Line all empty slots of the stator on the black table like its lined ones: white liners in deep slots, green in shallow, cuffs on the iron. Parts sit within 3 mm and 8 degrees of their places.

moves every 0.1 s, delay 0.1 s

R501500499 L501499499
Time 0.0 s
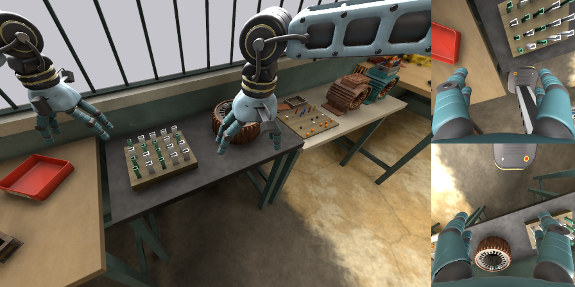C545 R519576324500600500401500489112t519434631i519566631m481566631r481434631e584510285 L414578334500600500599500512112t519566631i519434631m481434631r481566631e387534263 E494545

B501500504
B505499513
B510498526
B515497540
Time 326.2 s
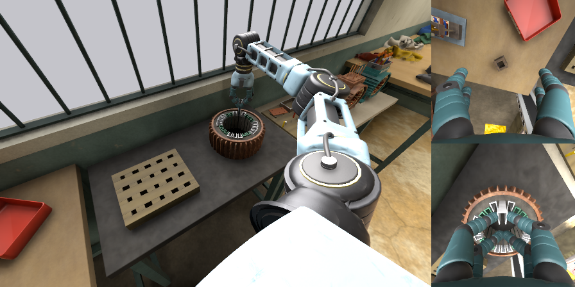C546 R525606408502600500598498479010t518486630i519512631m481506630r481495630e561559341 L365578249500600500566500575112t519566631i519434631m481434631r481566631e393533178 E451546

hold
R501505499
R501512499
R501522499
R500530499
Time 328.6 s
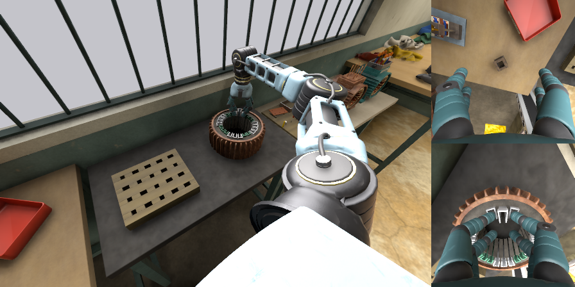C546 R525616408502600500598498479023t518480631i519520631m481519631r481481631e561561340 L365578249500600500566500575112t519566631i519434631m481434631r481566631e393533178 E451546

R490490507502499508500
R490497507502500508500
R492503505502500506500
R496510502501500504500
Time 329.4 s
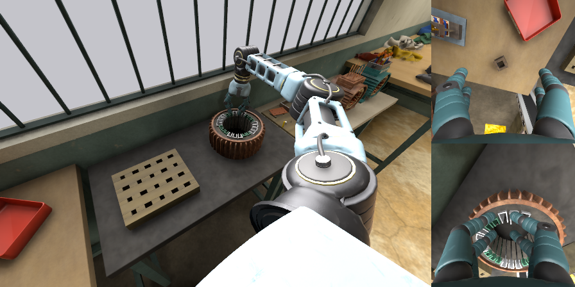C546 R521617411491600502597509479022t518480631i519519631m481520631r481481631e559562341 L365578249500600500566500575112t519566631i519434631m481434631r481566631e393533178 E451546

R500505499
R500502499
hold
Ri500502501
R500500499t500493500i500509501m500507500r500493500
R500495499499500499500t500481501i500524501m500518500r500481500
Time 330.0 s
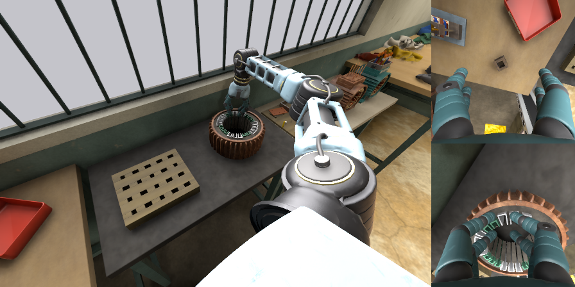C546 R521618411491600502597509479022t518480631i519519630m481520631r481481631e559562341 L365578249500600500566500575112t519566631i519434631m481434631r481566631e393533178 E451546

R500486499499500498500t500471500i500540498m500529500r500471500
R500471497499500497500t500465500i500554493m500536500r500464500
R500456495t500471499i500534497m500531499r500469499
R500445492500500497500i500513500
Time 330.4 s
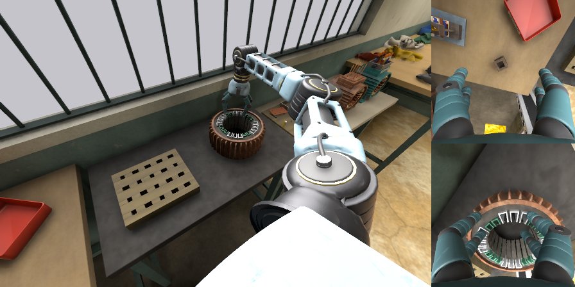C546 R521615411493600501598507480087t518451632i519554631m481546632r481454632e558561341 L365578249500600500566500575112t519566631i519434631m481434631r481566631e393533178 E451546

R500441489500500497500i500499502m500510499e498484503
R500441488499500497500i500496502e496483503
R500444488499500497500
R500455489499500497500r500499500
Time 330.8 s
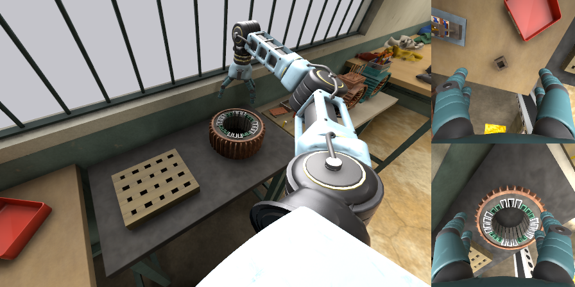C546 R521596408496600501598504479112t518434631i519568630m481566631r481435631e559557341 L365578249500600500566500575112t519566631i519434631m481434631r481566631e393533178 E451546

R500467491499500497500
R500481494
R500491497
hold
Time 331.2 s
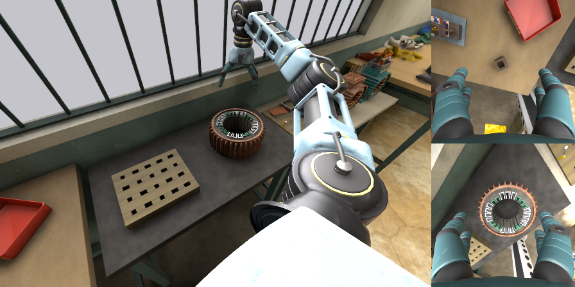C546 R521584406499600500598501479112t518434631i519567631m481566631r481434631e557553342 L365578249500600500566500575112t519566631i519434631m481434631r481566631e393533178 E451546

hold
hold
hold
hold
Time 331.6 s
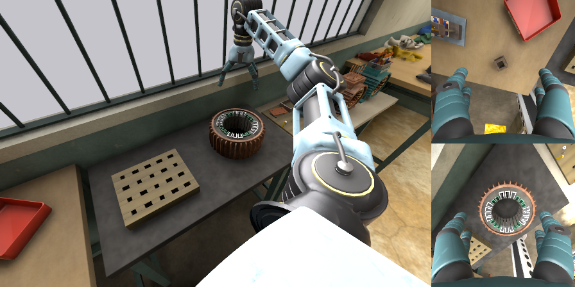C546 R521583406500600500598500479112t518434631i519567631m481566631r481434631e556553342 L365578249500600500566500575112t519566631i519434631m481434631r481566631e393533178 E451546

hold
hold
hold
hold
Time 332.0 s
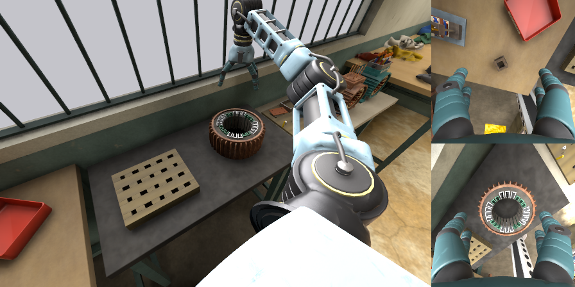C546 R521583406500600500598500479112t518434631i519567631m481566631r481434631e556553342 L365578249500600500566500575112t519566631i519434631m481434631r481566631e393533178 E451546

done
